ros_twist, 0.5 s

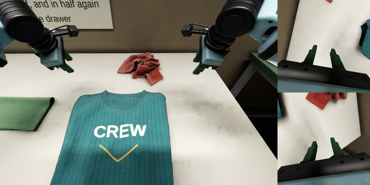R 622 -210 945, 42 0 -91, 90 -16 42, 41. L 644 263 936, 49 -1 -87, -85 -23 -48, 41. Base. Head 0 46. Camera 223 0 1217, 70 0 -72, 0 -100 0

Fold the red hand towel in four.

right_twist: {linear: {x: 0.022, y: 0.070, z: -0.034}, angular: {x: 0.13, y: 0.23, z: -0.36}}
right_gripper: {position: 0.038}
left_twist: {linear: {x: 0.054, y: -0.085, z: -0.034}, angular: {x: -0.32, y: 0.03, z: 0.60}}
left_gripper: {position: 0.038}
cmd_vel: {linear: {x: 0.000, y: 0.000}, angular: {z: 0.000}}
head: {pan: 0.00, tilt: 0.00}
